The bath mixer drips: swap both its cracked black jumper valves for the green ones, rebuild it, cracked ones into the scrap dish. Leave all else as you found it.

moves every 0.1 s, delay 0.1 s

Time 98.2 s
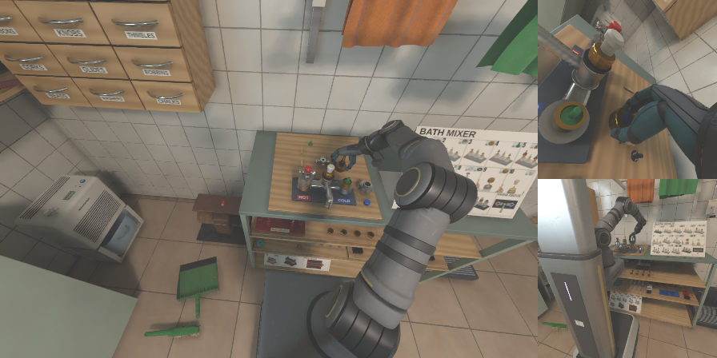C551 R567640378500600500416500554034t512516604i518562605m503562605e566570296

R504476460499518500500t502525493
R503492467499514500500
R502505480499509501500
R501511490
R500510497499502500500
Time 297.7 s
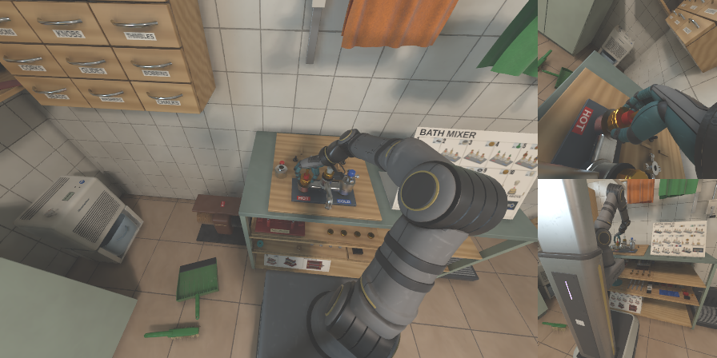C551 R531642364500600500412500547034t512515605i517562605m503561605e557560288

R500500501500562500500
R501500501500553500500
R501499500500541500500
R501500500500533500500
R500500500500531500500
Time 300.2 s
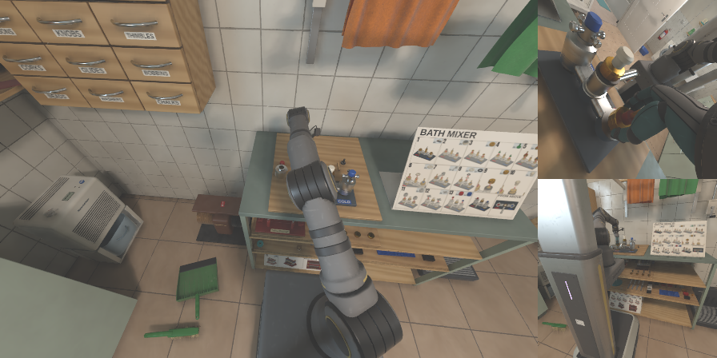C551 R532642364501600501521500402034t512515605i517562605m503562605e519584311

hold
hold
Rt503527493i500483496
R501499499500500501500t501513498i500492499m500496499
R501498499500498501500t500499500i499500500m500501500
R501497499500487501500i499501500
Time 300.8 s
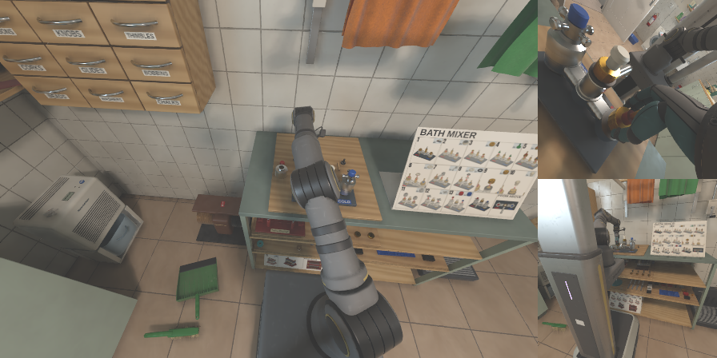C551 R532642364500600500512500401035t512515605i518562605m503562605e521585313

R501496500500473500500t500499500i500502500m500502500
R500493500500456500500t500499500i500502500m500502500
R500490501500445500500t500498500i500503500m500503500
R500489501500438500500t500495499i500505500m500505500
R501490501500436499500t500496500
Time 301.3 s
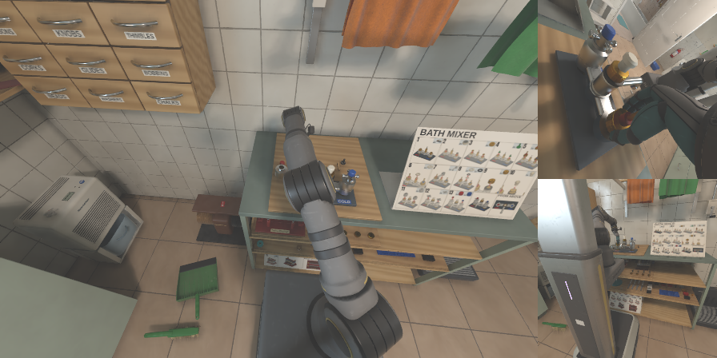C551 R532640364499600500555500416041t512511605i517565605m503565605e516580308

R501493501501435499500t500499500m501503500
R500496501501435500500
R500499501500435500500
R499502500500435500500t500501500
R499505500500435500500
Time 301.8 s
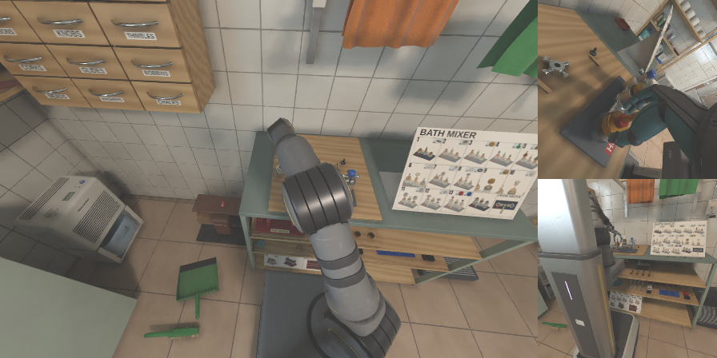C551 R532637365499600500600501500048t512509605i517569605m504569605e515563289

R498508500501435500500
R499510500501435500500
R499511499501437500500
R500508499500447501500
R500503500500459501500
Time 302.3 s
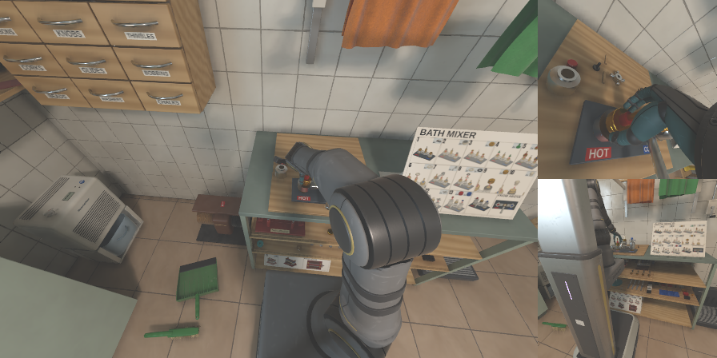C551 R531641365500600499553500585047t512509605i517569605m504569605e528553276

R501500501501467501500
R501499500501469501500
R501499500501470500500e522499501
R501499500500470500500
R501499501500470500500
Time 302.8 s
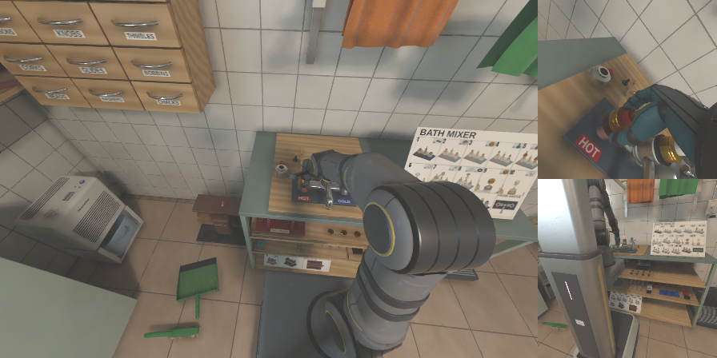C551 R531642365500600500500500600047t512509605i517569605m504569605e537552274

R500499501500469501500
R499499500500463501500
R499499500500452501500e530510519
R500499500500442501500
R501499500501437501500
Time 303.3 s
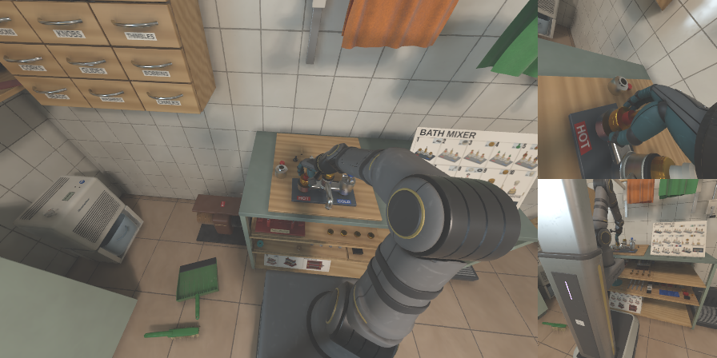C551 R531642364501600499448501585047t512509605i517569605m504569605e547553278

R502500500500435501500
R502501499500435501500
R502501499499435500500
R502501499500436500500
R502501499500436499500
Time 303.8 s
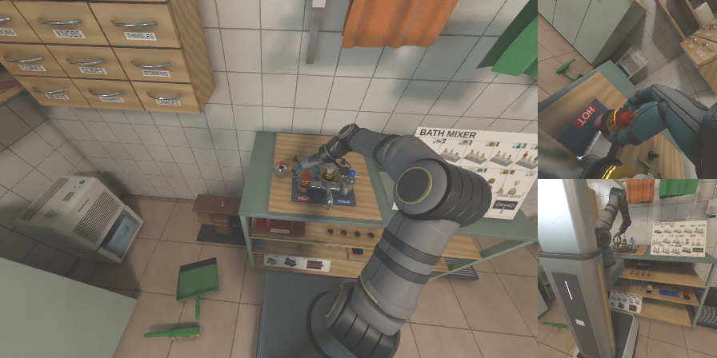C551 R531642364499600501400499503047t512509605i517569605m504569605e560565294

R502501499500436499500
R502501499500436498500
R502501500500436498500
R502501500499440498500
R501501500499449498500
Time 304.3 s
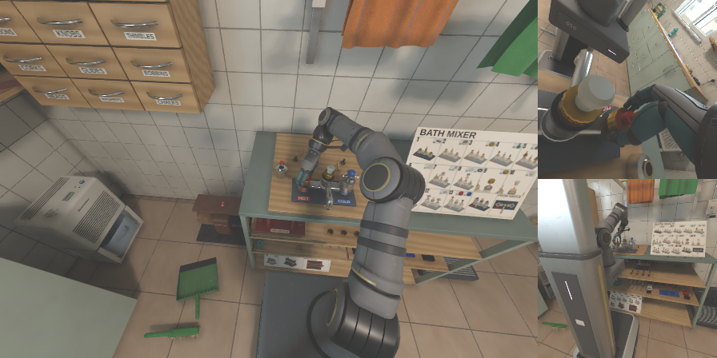C551 R532642364499600501443500418047t512509605i517569605m504569605e556581311

R500500500499463498500
R500500500500480499500
hold
hold
hold
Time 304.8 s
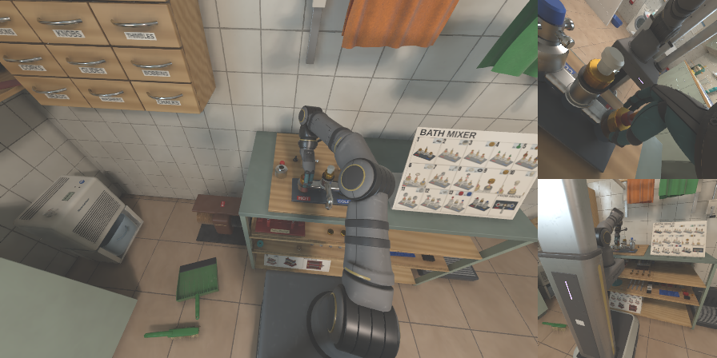C551 R532642364499600500491500400047t512509605i517569605m504569605e549586315

Rt500506500i501494500m500494500
Rt500511500i501489500m500489500
R501500500500501500500t500512500i500488500m500488500
Rt500503500i500501500m500502500
R501500500500501500500t501513498i499496499m500501499
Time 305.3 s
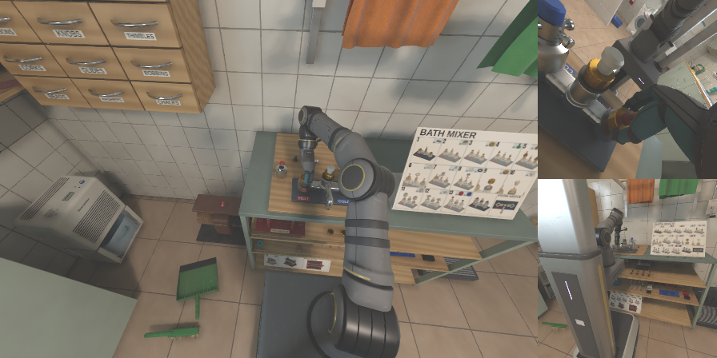C551 R532642364499600500490500400036t512513605i518561606m504561606e548586315

R500500500500503500500t502523494i499490497m500497497
R500500499500513500500t502526492i499486496m500494497
R500499498500526500500t503528492i500483496m500491498
R499499498500543500500i499482495m500490498
R499499499500555500500i499482495
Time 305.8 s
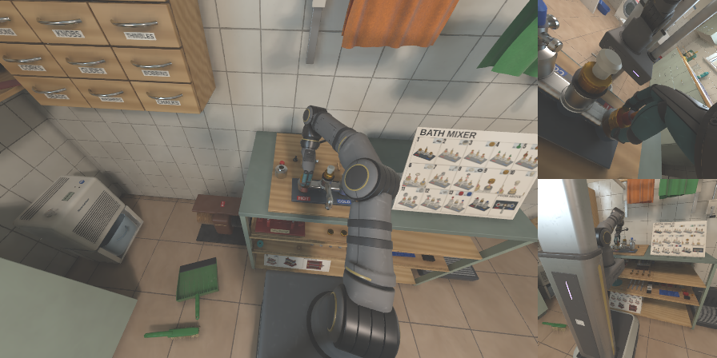C551 R532642364500600500471500404034t512515604i518561605m503562605e550585314

R499499499500562500500t502529491
R499499500500564501500
R499499500500564501500
R499499500500564501500
R499499501500564501500
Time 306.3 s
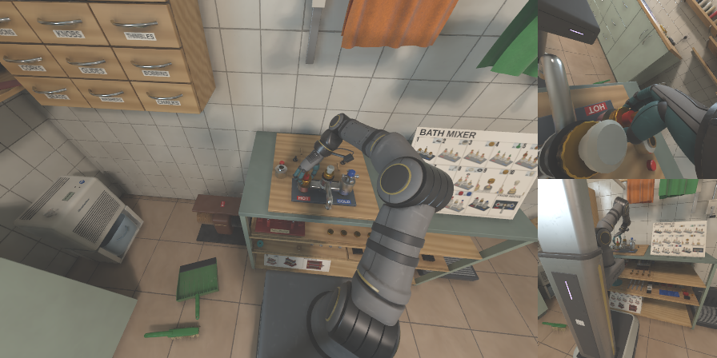C551 R531642364500600500405500469034t512515605i518561605m503562605e560573303

R499499501500564501500
R499499501500564500500
R500499502500564500500
R500499502500564500500
R501500502500562500500
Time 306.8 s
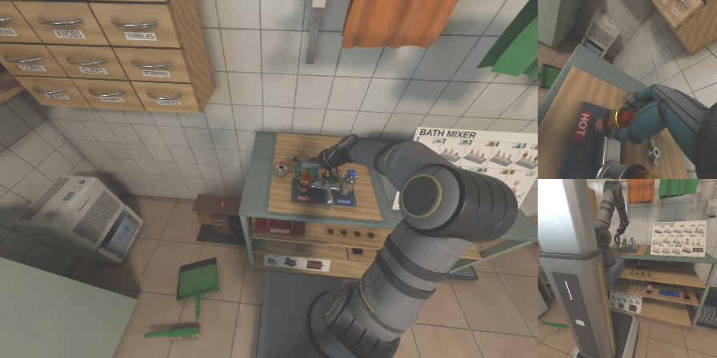C551 R531642364500600500423500564034t512515604i518561605m503562605e555557284

R501500501500552500500
R502499501500541500500
R502499501500533500500
R501500501500530500500
R501500501500529500500
